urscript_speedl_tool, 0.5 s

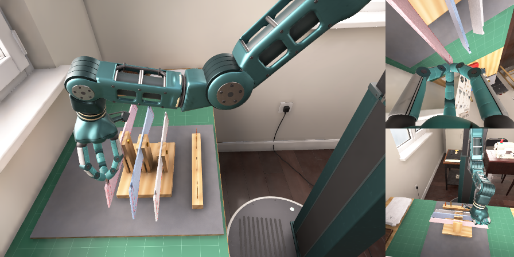R -232 453 341, 3 91 -40, 49 -37 -79, 1, tips 0 -8 152, 7 4 153, -8 4 152. Base. Camera 649, -3 68 74, 100 4 0

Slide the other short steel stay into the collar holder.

speedl(in_tool([0.000, -0.001, 0.009, -0.02, 0.01, -0.01]), a=5)
rq_move(255)
set_thumb([0.000, -0.002, 0.002])
set_index([0.003, 0.002, 0.002])
set_middle([-0.003, 0.004, 0.002])
set_base([0.000, 0.000, 0.000])
